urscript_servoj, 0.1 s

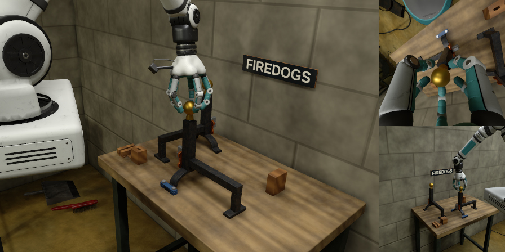R joints -33 28 108 -12 49 17, 490 237 258, 2 -18 -98, 91 41 -6, 56, tips 0 -36 147, 34 -11 146, 21 29 147, -21 29 147, -34 -11 146. Torso joints 791. Base. Camera 141 -630 582, 35 86 -38, 93 -36 3
servoj([-0.5832, 0.4873, 1.8896, -0.2104, 0.8594, 0.3001])
rq_move(165)
set_thumb([0.000, -0.036, 0.147])
set_index([0.034, -0.011, 0.146])
set_middle([0.021, 0.029, 0.147])
set_ring([-0.021, 0.029, 0.147])
set_little([-0.034, -0.011, 0.146])
set_torso([0.791])
set_base([0.000, 0.000, 0.0000])

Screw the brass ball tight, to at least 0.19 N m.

servoj([-0.5702, 0.4772, 1.9029, -0.1835, 0.8397, -0.1026])
set_thumb([0.000, -0.035, 0.147])
set_index([0.034, -0.011, 0.147])
set_middle([0.021, 0.030, 0.147])
set_little([-0.035, -0.012, 0.147])
set_base([0.000, 0.000, 0.0003])
